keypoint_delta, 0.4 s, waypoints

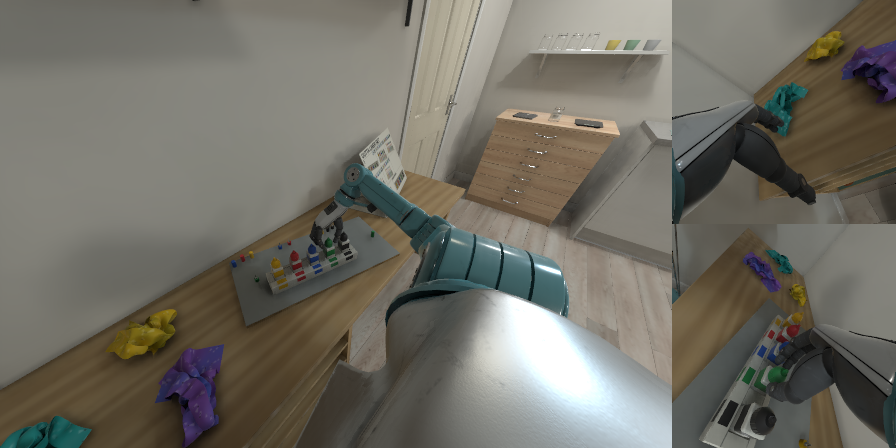R -24 485 532, 0 100 0, -91 1 -40, 31, tips 15 24 125, 24 70 126, 7 70 125. L -352 457 -90, 5 100 -3, 86 -6 -50, 96, tips 15 12 123, 21 -106 124, 4 -106 125. Base. Head -60 38. Camera 1371, 0 61 79, 100 0 0

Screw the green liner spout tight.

R501499502480499505519499494t500508500i500492500m500494500 L500500500 B500500500
